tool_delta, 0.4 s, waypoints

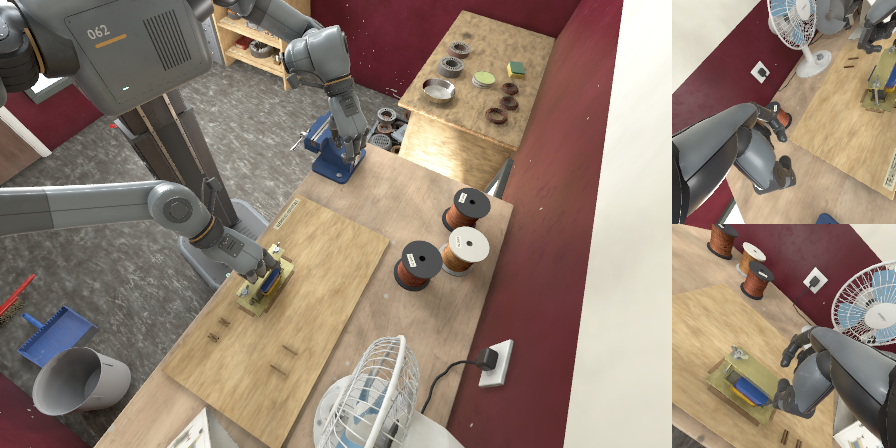R -149 645 267, 0 100 -1, 92 0 -40, 7, tips 17 30 107, 25 63 109, 6 44 75, -13 40 67. L 44 559 530, 0 100 0, -52 0 86, 9, tips 17 -28 108, 26 -65 109, 6 -43 74, -13 -40 67. Camera 790, 4 86 51, 100 -5 0

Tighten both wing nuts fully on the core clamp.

R520504499500501430501t500500500i500500500m500500500r500500500 L500500500t500500500i499501500m500500500r500500499
